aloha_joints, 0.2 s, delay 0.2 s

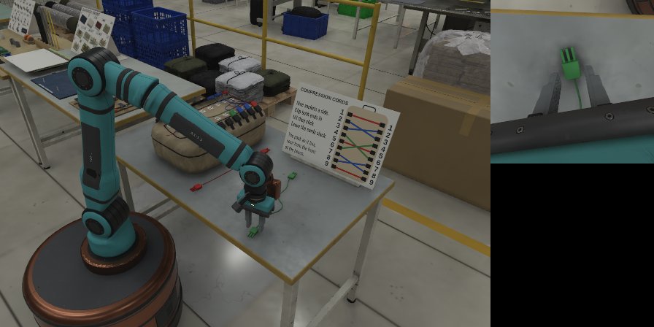R joints 43 5 115 0 60 -80, 503 -406 27, 0 0 -100, -61 79 0, 34. Camera 107 -1217 884, 34 76 -56, 91 -41 0
[0.744, 0.094, 2.000, 0.001, 1.049, -1.402, 0.31]

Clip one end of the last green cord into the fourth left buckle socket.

[0.742, 0.102, 2.014, 0.002, 1.024, -1.401, 0.31]
